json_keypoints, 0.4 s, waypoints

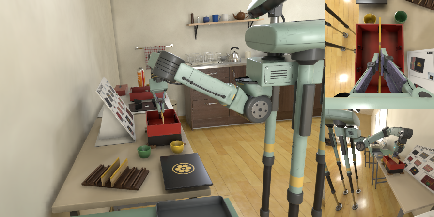R 593 -197 940, -7 45 -89, 99 14 0, 3. Base. Camera 506 981 1290, 6 -96 -28, -100 -5 -7
{"arm": {"points": [601.5, -250.0, 1047.4, 582.0, -198.1, 940.3, 604.9, -194.9, 940.2]}, "base": [0.0, 0.0, 0.000]}

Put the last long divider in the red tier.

{"arm": {"points": [602.5, -253.5, 1036.2, 584.1, -199.5, 930.1, 603.9, -196.7, 930.0]}, "base": [-0.1, -0.1, 0.000]}
